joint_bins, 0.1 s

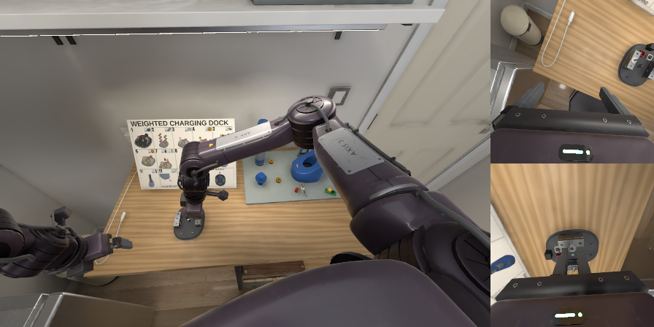R joints 87 16 -109 90 -58 -3 92, 471 18 67, 6 19 -98, -95 32 0, 16. L joints 115 67 -131 128 -63 -15 146, 412 269 135, 24 0 -97, 0 -100 0, 110. Torso joints 863. Base. Camera 129 -30 672, 61 -27 -75, -40 -92 0

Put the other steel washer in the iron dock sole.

127 127 128 126 129 128 127 25 128 128 128 128 128 128 128 255 128 128 128 128
